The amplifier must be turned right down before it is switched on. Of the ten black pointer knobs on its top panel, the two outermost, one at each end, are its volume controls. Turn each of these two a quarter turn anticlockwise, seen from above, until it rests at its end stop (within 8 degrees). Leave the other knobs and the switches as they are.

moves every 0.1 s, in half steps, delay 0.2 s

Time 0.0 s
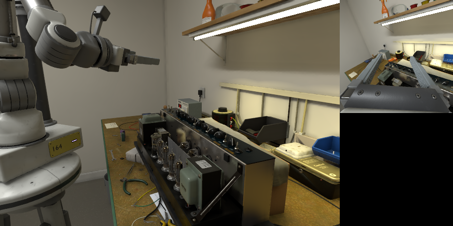C513 R487497402554507584580526446080e404433387

hold
R505504497494502498500
R513510493484506497500
R526520487471512495500
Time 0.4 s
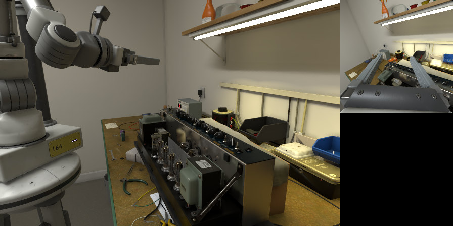C513 R487497402554507584580526446080e404433387

R533526481461516491500
R544532474452516492500
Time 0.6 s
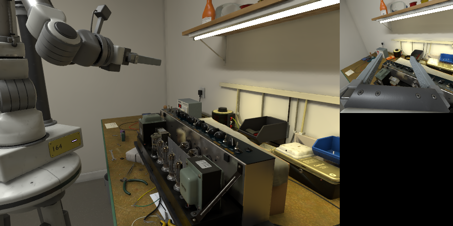C513 R489498401557512582579521442080e404433387

R551536469445518492500
R559538465441518491500
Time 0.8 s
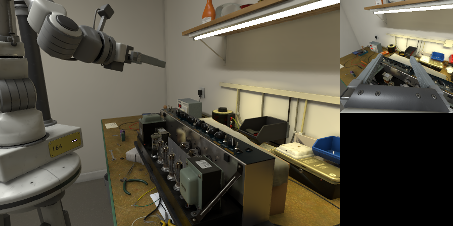C513 R492501399562522576576509436080e402432389

R560538464438516491460
R564540459438514494460
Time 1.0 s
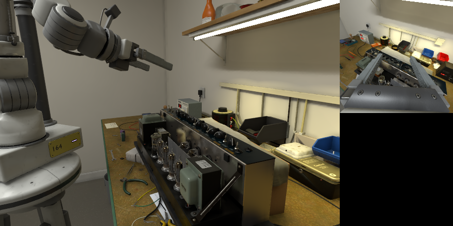C513 R498505395567534566572494431080e400431391

R566540456438512497460
R569544456436508500460
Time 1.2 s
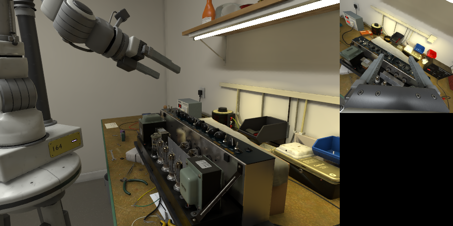C513 R504509391571546554568476431065e399431393

R570546454437506505500
R570550454439502512500
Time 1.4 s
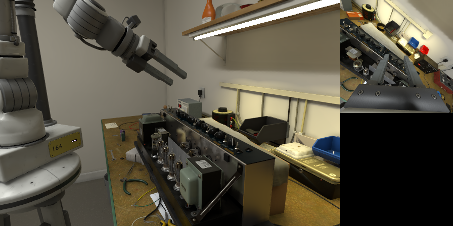C513 R511513387573555540565461435036e400431393

R570554454442500518500
R566554456448496523500
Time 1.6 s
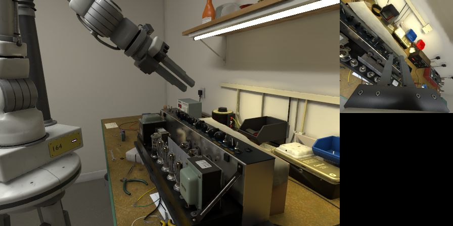C513 R518518382572565526566449445018e404432393

R562556458453494529500
R557558461460494534500
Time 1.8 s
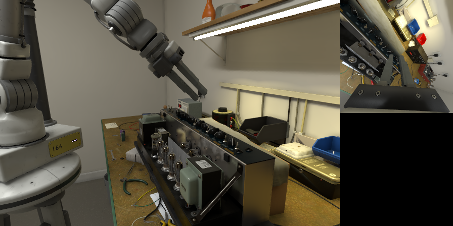C513 R525524378567573513570444456018e410434392

R548556466468492536500
R537550470477492535500
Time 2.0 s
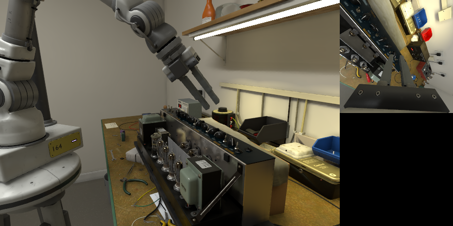C513 R532529374558581503577446466018e420437393

R526540477486494530500
R517530485492496522500
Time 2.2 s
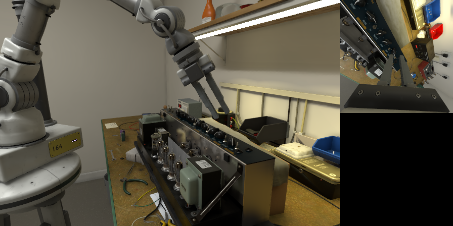C513 R537535370547588496584453474018e430441396

R511518493497496513500
R507510495499498507500
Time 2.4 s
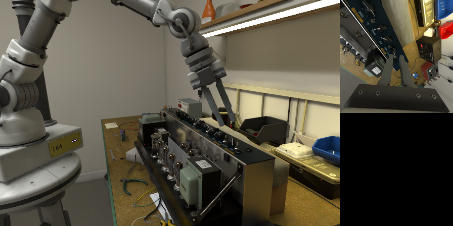C513 R539539368538592493589461477018e438446397

R503504497
R500502500500500503500
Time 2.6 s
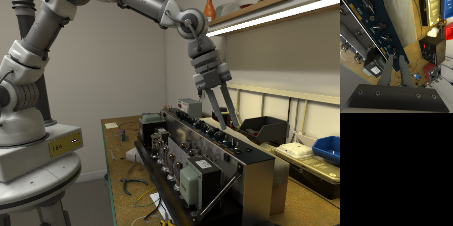C513 R540540368535594493591465479018e442449397

hold
hold
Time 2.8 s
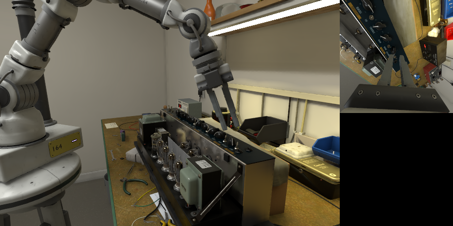C513 R540541367534594493591465479018e443450397

hold
R502516504500498497500
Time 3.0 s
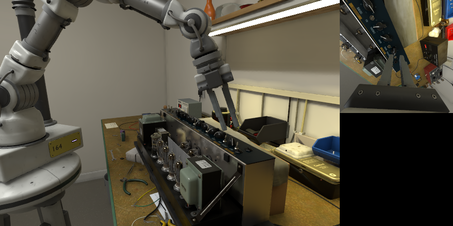C513 R540541368533594493592466479018e443450397

R504532511
R502540510
R502536504
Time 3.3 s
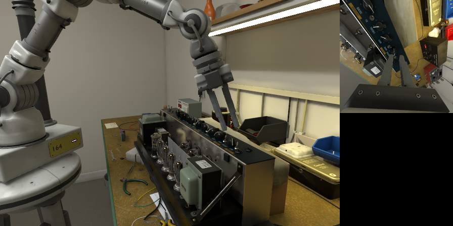C513 R540542368534594493592465479018e443450397

R500530500
R500522500500498500500
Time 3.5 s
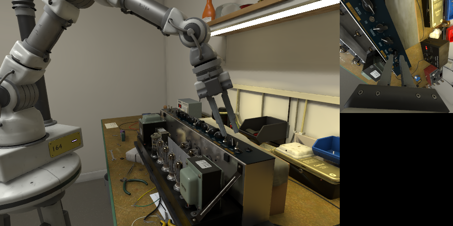C513 R541546369534594493592465480018e444451397

R500512500496486502500
R501510498490470502500
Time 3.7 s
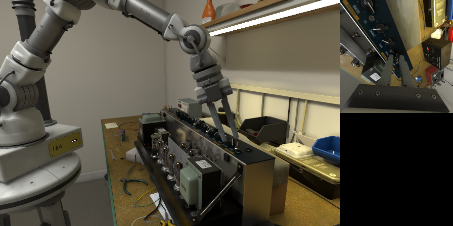C513 R541549369534594493591465480018e446452397

R501506498483452505500
R500506497478438505500
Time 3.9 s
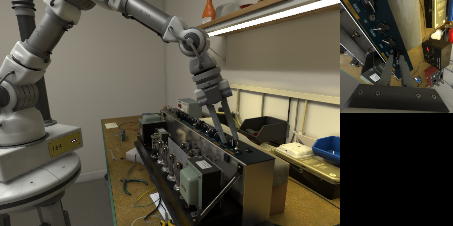C513 R541550369534594493592465483018e446452396

R501504498474430507500
R500502500472428506491
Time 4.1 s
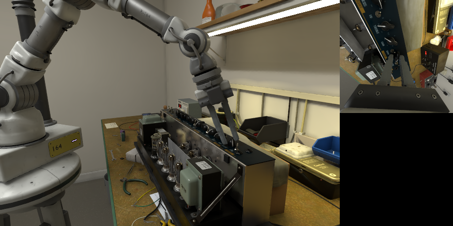C513 R541550369535594493594465499018e446452395

R500500500472426506500
R498498499472424506500
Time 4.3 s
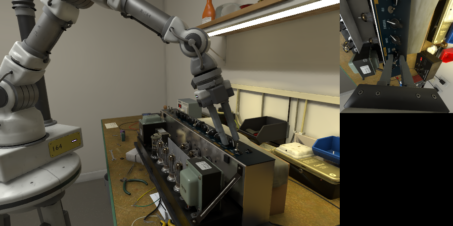C513 R541550368534594493591468525018e445452393

R501498498472424506500
R503500497472424506500
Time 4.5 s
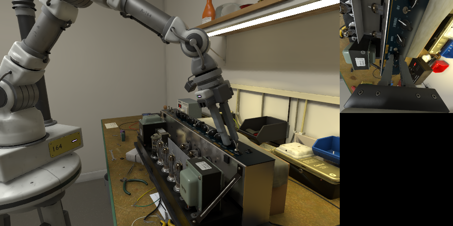C513 R541550369534594493582474551015e445452391

R504502498472424506496
R504500501472424506500
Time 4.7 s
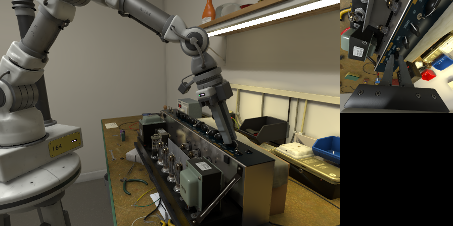C513 R541550369534594493566481573012e444452389

R504500501478436505500
R504502501483454505500
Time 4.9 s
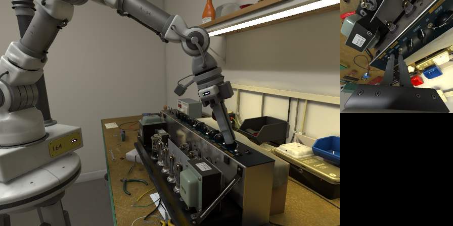C513 R541550368534594493544491589010e444452387

R504502501490474502500
R503500500496490499500
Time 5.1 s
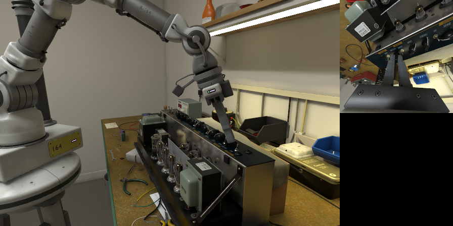C513 R541549369534594493522499598009e444452385

R503502500
hold
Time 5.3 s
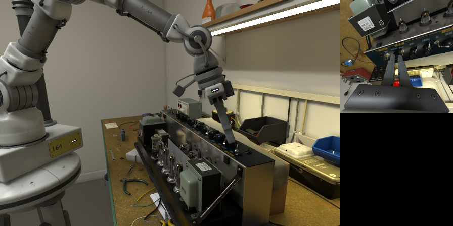C513 R541549369533594493511504599009e444453384

hold
R506496499501500498503
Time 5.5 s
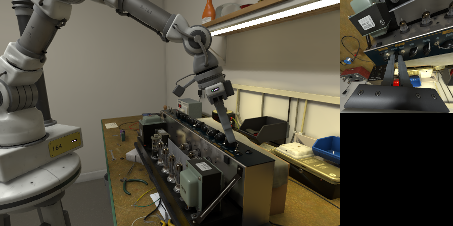C513 R541549369534594493510504599009e444452384

R506490499
R504480498
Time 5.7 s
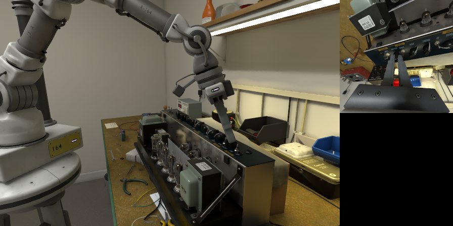C513 R541549369534594493510504599009e444452384

R502468501
R496464512498498493500
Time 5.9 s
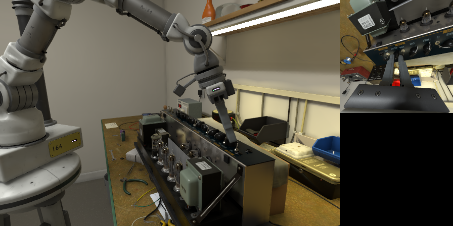C513 R542549369534594493510504599012e444452384

R491466524494492485505
R486468537487484474500
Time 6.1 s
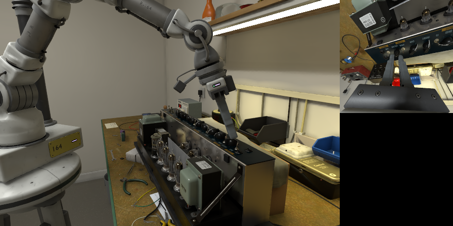C513 R542547368534594493510503599012e443452384

R481470549482478465500
R475474567474470462500
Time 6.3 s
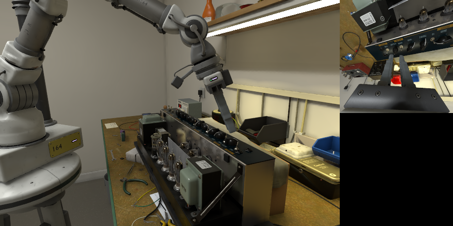C513 R542543370537593493509504600017e439449385

R470476581472466462500
R473484578476468473500
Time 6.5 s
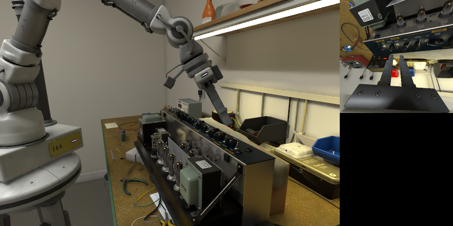C513 R540539375550586490501511599017e433444389

R477490564481474482500
R481494552483480489500
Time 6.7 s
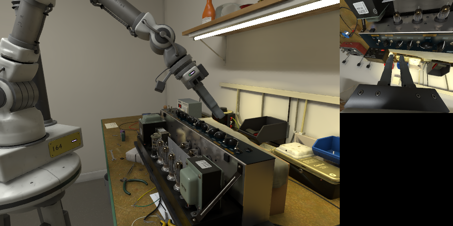C513 R537537384563577488491522597017e426439397

R480494556483480489500
R478494562480478489500
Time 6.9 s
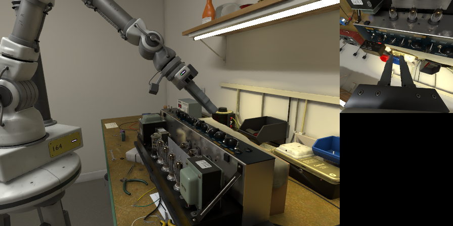C513 R535535389568573489485527595017e423438404

R474496574476474491500e470500573
R469498586474472494500e463502565
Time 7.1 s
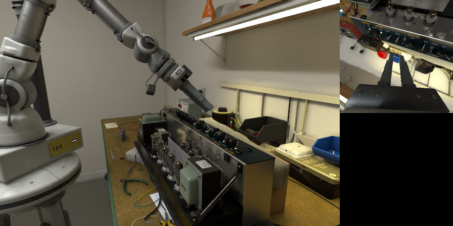C513 R532535396572568491478535591017e420437411

R464502599469466501500e459504564
R460508614465462508500e455506562
